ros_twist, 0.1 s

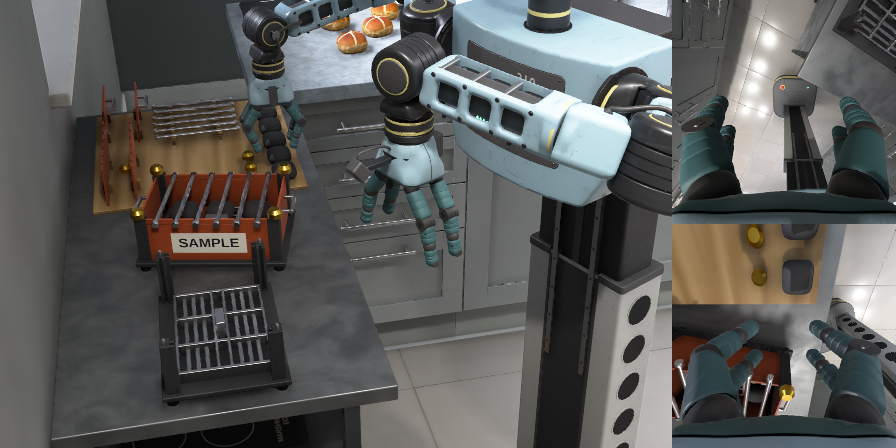R 210 -527 124, 0 1 -100, -91 41 0, 52, tips 19 -34 131, 19 34 131, -19 34 131, -19 -34 131. L 397 108 296, 0 0 -100, 0 -100 0, 112, tips 19 66 131, 19 -66 131, -19 -66 131, -19 66 131. Base. Camera 1084 951 960, -48 -71 -51, -81 58 -4

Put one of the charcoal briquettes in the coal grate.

right_twist: {linear: {x: -0.098, y: -0.102, z: -0.111}, angular: {x: 0.00, y: 0.00, z: 0.00}}
right_gripper: {position: 0.052}
right_thumb: {thumb_x: 0.000, thumb_y: 0.000, thumb_z: 0.000}
right_index: {index_x: 0.000, index_y: 0.000, index_z: 0.000}
right_middle: {middle_x: 0.000, middle_y: 0.000, middle_z: 0.000}
right_ring: {ring_x: 0.000, ring_y: 0.000, ring_z: 0.000}
left_twist: {linear: {x: 0.000, y: 0.000, z: 0.000}, angular: {x: 0.00, y: 0.00, z: 0.00}}
left_gripper: {position: 0.112}
left_thumb: {thumb_x: 0.000, thumb_y: 0.000, thumb_z: 0.000}
left_index: {index_x: 0.000, index_y: 0.000, index_z: 0.000}
left_middle: {middle_x: 0.000, middle_y: 0.000, middle_z: 0.000}
left_ring: {ring_x: 0.000, ring_y: 0.000, ring_z: 0.000}
cmd_vel: {linear: {x: 0.000, y: 0.000}, angular: {z: 0.00}}
